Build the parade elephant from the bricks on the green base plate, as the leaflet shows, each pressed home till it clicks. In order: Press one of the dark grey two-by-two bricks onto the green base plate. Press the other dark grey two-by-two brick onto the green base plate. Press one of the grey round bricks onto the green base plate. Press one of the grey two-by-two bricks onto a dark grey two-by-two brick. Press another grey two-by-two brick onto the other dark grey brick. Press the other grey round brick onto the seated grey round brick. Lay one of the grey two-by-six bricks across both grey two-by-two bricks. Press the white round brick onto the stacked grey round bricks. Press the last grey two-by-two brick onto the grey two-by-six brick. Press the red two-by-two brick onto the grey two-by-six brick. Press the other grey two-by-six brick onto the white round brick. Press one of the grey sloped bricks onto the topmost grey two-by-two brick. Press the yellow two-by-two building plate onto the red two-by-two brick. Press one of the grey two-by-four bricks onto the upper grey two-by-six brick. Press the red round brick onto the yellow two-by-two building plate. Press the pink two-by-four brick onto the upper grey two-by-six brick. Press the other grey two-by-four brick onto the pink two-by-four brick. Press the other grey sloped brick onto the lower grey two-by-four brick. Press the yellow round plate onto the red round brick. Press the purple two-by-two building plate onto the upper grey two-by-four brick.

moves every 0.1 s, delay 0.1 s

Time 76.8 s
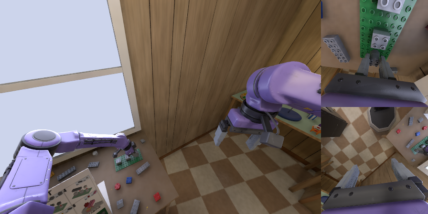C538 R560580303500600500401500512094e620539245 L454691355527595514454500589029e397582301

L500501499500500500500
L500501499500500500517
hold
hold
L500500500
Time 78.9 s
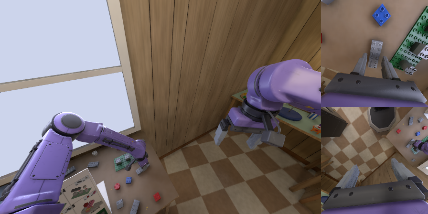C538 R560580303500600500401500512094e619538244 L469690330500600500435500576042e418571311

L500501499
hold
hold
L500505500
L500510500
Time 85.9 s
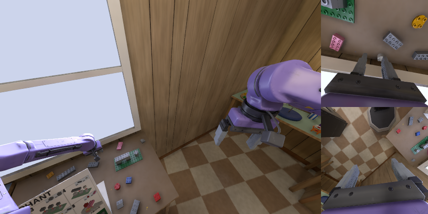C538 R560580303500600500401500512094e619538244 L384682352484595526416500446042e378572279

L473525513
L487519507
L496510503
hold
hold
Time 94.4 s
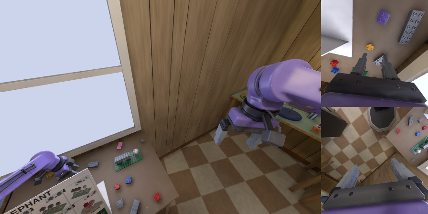C538 R560579303500600500401500512094e619538245 L368677314513598513429500570042e370593228

L422502461490472507500
L424504462490474506500e500498499
L430514465491478505500
L440526470493483504500
L458534479
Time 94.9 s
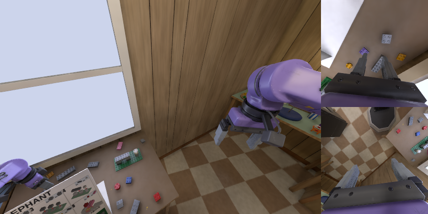C538 R560580303500600500401500512094e619538245 L338680299502600503408501540042e369592228

L475534488498495502500
L488524494
hold
hold
hold
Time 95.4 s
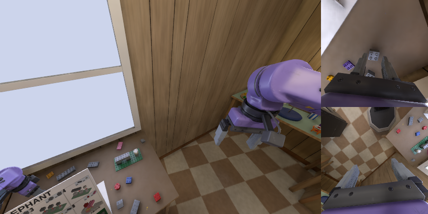C538 R560580303500600500401500512094e619538244 L329690294501600500406500534042e369593233

L500500500
hold
L501501500
L503502500
L503505500
L502508500
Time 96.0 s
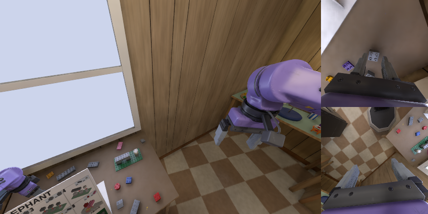C538 R560580303500600500401500512094e619538244 L330691294500600500406500534042e369593234

L501511501e500504506
L500513501
L500514501
L500514500
L500511500
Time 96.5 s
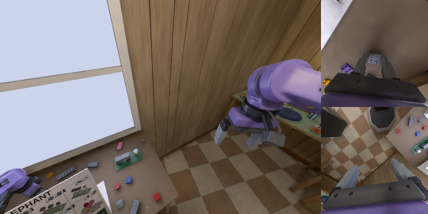C538 R560579303500600500401500512094e619538244 L330696295500600500406500534042e369594237

hold
L500502500500500501477
hold
hold
hold
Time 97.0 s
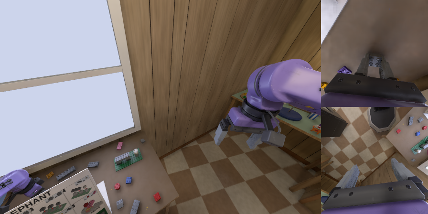C538 R560579303500600500401500512094e619538244 L330698295499600500406499534030e369594238

L503493501
L507480503
L520471509500503500500
L539471518499506499500e500492486
L555477526499510500500e500493492
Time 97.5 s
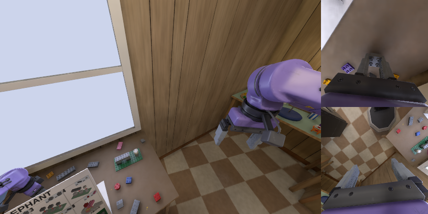C538 R560579303500600500401500512094e619538244 L334692296499600500406499535030e369592233

L565483531499512500500e499495502
L569487532500515500500
L570488533500516499500
L570488533500518499500
L570488532500519499500
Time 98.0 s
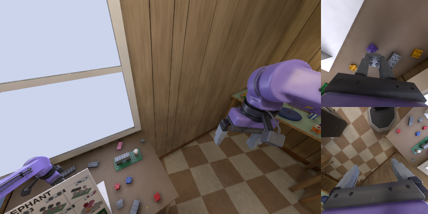C538 R560580303500600500401500512094e619538244 L360685309499600500415499552030e368589237

L570489532500519499500
L570489532500519499500
L570489532500519499500
L570489532500519500500
L570489532500518500500
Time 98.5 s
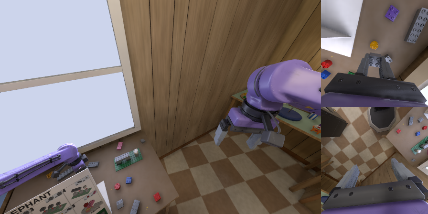C538 R560580303500600500401500512094e619538244 L389680323499600500432500574030e368583256

L570488532500516500500
L568490531500515499500
L565492530500513499500
L555499525500510499500
L541507519500506499500
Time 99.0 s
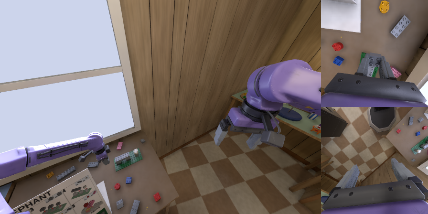C538 R560580303500600500401500512094e619538244 L417676336499600500450500587030e378575281

L525511511500503499500
L512509506
L504504502
L500501501501500500500
hold
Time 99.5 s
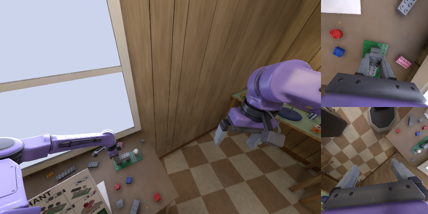C538 R560580303500600500401500512094e619538244 L426680340500600499454501589030e383575288

hold
L500501500
L500503500501501500500
L500505500
L500506500
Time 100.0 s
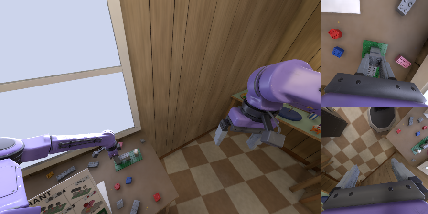C538 R560580303500600500401500512094e619538244 L426680340500600501455499589030e383575288

L499506500
L500506500
L500507500e501506502
L500509500
L500510500
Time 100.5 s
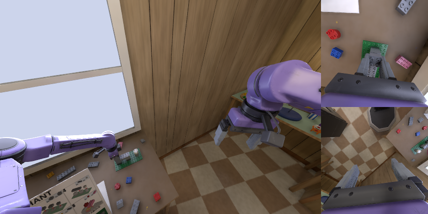C538 R560580303500600500401500512094e619538245 L426682341500600501455499589030e384577289

L500510500
hold
hold
hold
L499505500
L499502500
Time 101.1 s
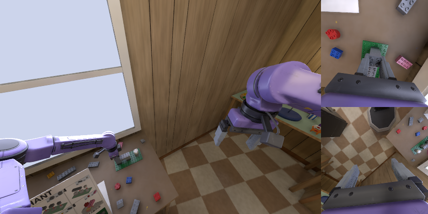C537 R560580303500600500401500512094e619539246 L426683341500600501455499589030e384577289

L499501500
L500501500500500500517
hold
hold
hold
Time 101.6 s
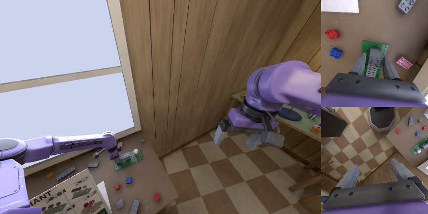C538 R560580303500600500401500512094e620538244 L426683340500600501455499589047e384577288

L500497500
L500484500
L503469500
L518460502
L537461504e510486510
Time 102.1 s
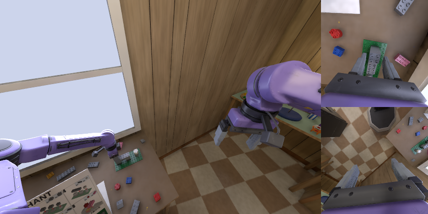C538 R560580303500600500401500512094e620538245 L427675341500600501455499589047e382574286

L555475505499499501500e525487526
L566491503499498501495e535492535
L569503492
L568509478500498499500
L562511464500498499500
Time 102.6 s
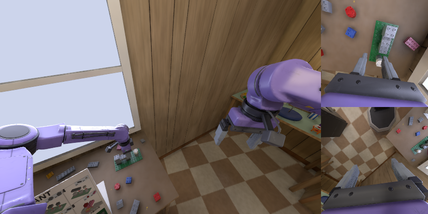C538 R560580303500600500401500512094e619538244 L452670339499600500453499588042e395569298

L557511453500498499500e532498521
L552510447500498499500e530500518
L548510443500498499500e531502517
L546511442500498499500e534503517
L544512441499498499500e540504518
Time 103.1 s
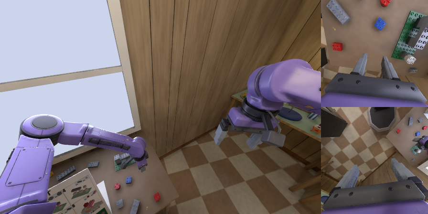C538 R560580303500600500401500512094e619538244 L475674319499600501450499587042e409569307

L544513441e544510517
L543515442499498499500e549513516
L539523447e548520514
Re500499499 L533529456e546527510
Re500499499 L522533470e535530506
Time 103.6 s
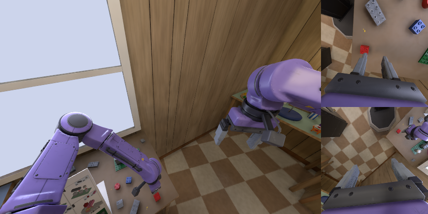C538 R560580303500600500401500512094e619538245 L492682296499600500448500585042e428575313

L512532483e521526503
L504522493e511519500
Le503509500
hold
L500501500500500500500
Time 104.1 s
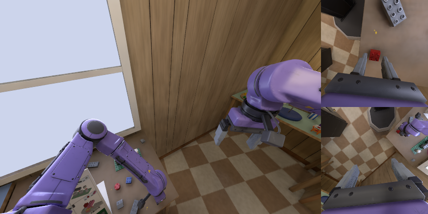C538 R560580303500600500401500512094e619538244 L495690292500600500448500585042e434582314

hold
L500500500
L500503500
L500508500
L500512500500499500500
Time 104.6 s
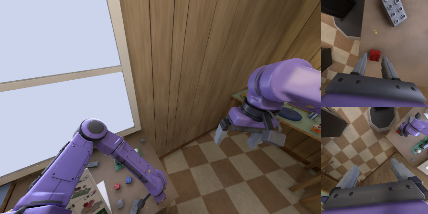C538 R560579303500600500401500512094e619538244 L495691292500600500448500585042e434582314

L500514501
L500514501
L500514500
L500512500e501510499
Le499508499
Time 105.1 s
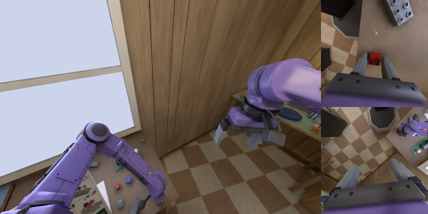C538 R560579303500600500401500512094e619538244 L495697292500600500447500585042e436586314

L499503500500500500477
hold
hold
L500500499
L499492501
L495478504
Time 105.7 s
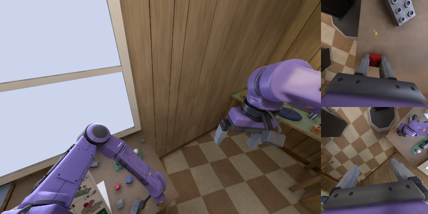C538 R560580303500600500401500512094e619538244 L495698292500600500447500585031e435587314

L484468515500501500500
L467468528e458468495
L453473540500502500500e443472489
L445477546e440473484
L442479549500502500500e442476479
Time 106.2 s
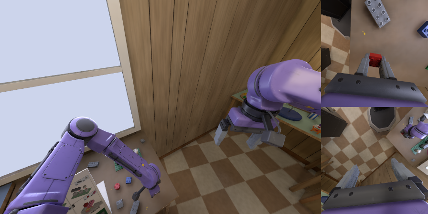C538 R560580303500600500401500512094e619538244 L484686302500600500449500586031e418575311

L442480549500502501500e444481475
L442481549500502501500
L442481549500503501500
L441481550
L441481550500503501500e465496473
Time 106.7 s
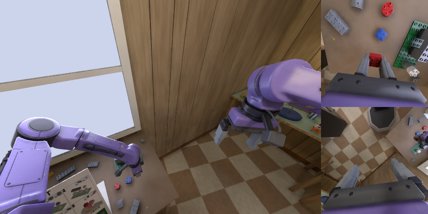C538 R560579303500600500401500512094e619538244 L460678322500600500452500587031e397569300

L442483548e471499476
L445486546e477502480
L453493540500501500500e485505487
L465503530
L477508518
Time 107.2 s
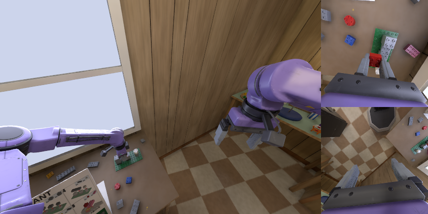C538 R560580303500600500401500512094e619538244 L437672341500600500454501589031e388570292

L489507509
hold
hold
hold
hold
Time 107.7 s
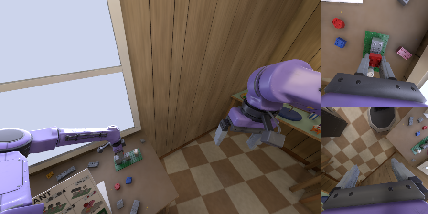C538 R560580303500600500401500512094e619538244 L433675344500600500454500589031e388571293

L501503501
L501507501
L501509500
L500509500
L499511499
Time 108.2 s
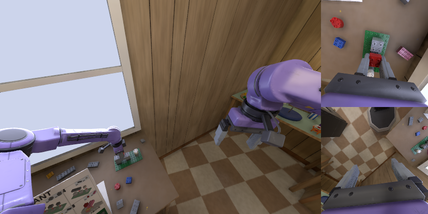C538 R560580303500600500401500512094e619538244 L433677344500600500454500589031e389572294

L498512499
L499511499
L499509499
L500507500
L500506500
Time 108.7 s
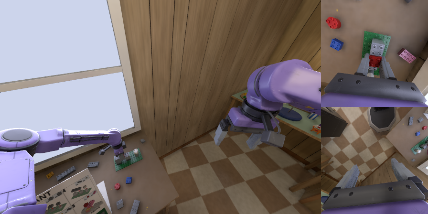C538 R560580303500600500401500512094e619538244 L433681344500600500454500589031e390573295

L500506500
L500508500
L500510500500500500500
L500510500
L500509500
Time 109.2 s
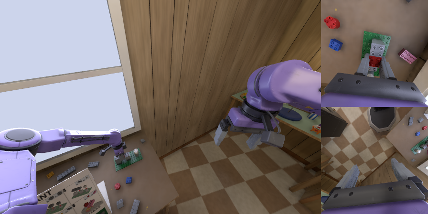C538 R560580303500600500401500512094e619538245 L433682345500600500454500589031e391574296

hold
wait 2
L500505500
L500501500
hold
L500500500500500500517
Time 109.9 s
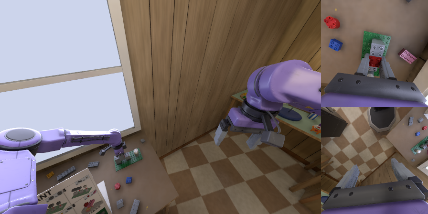C538 R560580303500600500401500512094e619538245 L433682344500600500454500589031e391573296

hold
hold
hold
L500497500
L499485500e494496494
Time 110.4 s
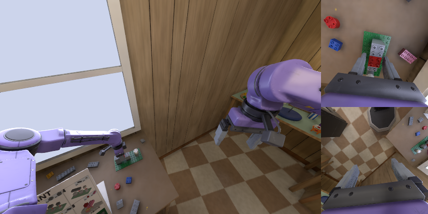C538 R560580303500600500401500512094e619538244 L433682344500600500454500589048e391573295

L496470498e487490486
L482461492500499500500e475488472
L465463483500498500500e465493458
L449476474500496500500e460504447
L439492470500495500495e459516438
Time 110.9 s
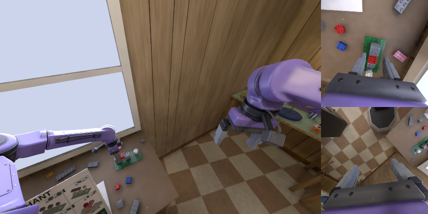C538 R560580303500600500401500512094e619538244 L423669340500600501452499588048e380570282

L435504468499493500500
L433509469499493500500
L431511472499492501500
L430511475499492501500
L428512479499491501500
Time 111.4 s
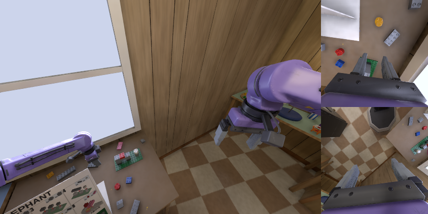C538 R560580303500600500401500512094e619538244 L396671328500600501443500582043e368583256

L427511483500491500500
L425512487500492500500
L425511491500492501500
L425512494499493501500
L426515496499493501500
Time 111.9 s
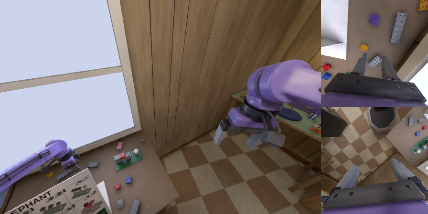C538 R560580303500600500401500512094e619538244 L366676323500600500434500575043e368590245

L434523498
L445530499500496500500
L460532499
L474529500501498502500
L486520501
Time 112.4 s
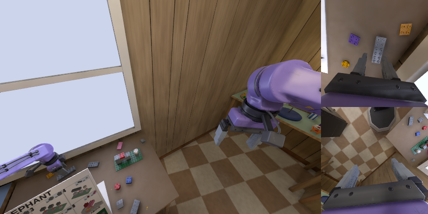C538 R560580303500600500401500512094e619538244 L346688322502600499430502572043e370582260

hold
hold
hold
hold
hold
